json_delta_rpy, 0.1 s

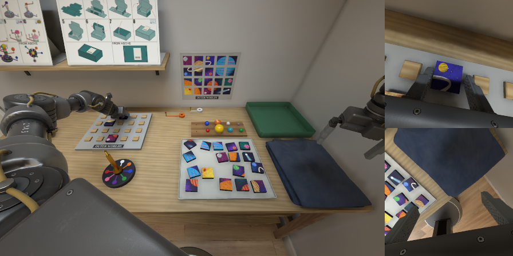R 589 -232 270, 0 0 -100, 0 -100 0, 110. L 555 786 41, 56 31 -77, 49 -87 0, 56. Base. Head 29 43. Camera 123 40 610, 64 35 -68, 48 -88 0

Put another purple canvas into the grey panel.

{"left": {"position": {"x": -1.0, "y": -15.8, "z": 8.4}, "rotation": {"roll": -0.3, "pitch": 0.5, "yaw": -0.1}, "grip": 0.54}}
